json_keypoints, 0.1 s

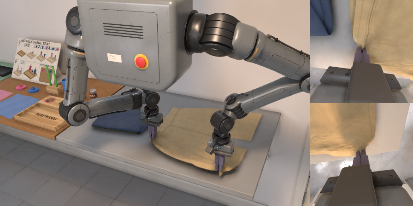R 155 -240 62, 0 0 -100, 0 -100 0, 5. L 269 124 44, 0 0 -100, 0 -100 0, 4. Base. Camera -837 -504 887, 78 43 -46, 46 -89 -4
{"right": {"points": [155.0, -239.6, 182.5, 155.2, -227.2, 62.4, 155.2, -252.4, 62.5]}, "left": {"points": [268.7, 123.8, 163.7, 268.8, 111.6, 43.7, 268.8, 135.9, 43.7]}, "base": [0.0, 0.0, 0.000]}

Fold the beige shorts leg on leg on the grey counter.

{"right": {"points": [167.6, -239.8, 207.1, 167.5, -226.8, 87.0, 167.5, -253.5, 87.1]}, "left": {"points": [275.7, 124.1, 178.2, 275.5, 114.1, 58.2, 275.5, 134.1, 58.3]}}
